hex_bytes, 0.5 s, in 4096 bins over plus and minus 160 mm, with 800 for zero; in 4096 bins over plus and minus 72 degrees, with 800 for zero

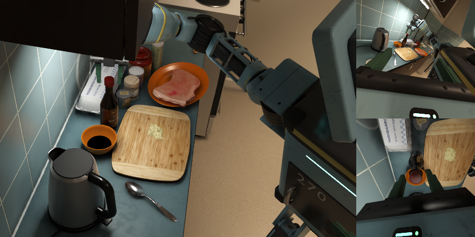R -119 782 995, -2 100 -1, 100 2 5, 50. L 306 614 364, -50 7 87, 83 -27 50, 110. Camera 992, 8 68 73, 99 -12 0

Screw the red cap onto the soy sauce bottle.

7F381970880B8037FF8AA800800800800800800000
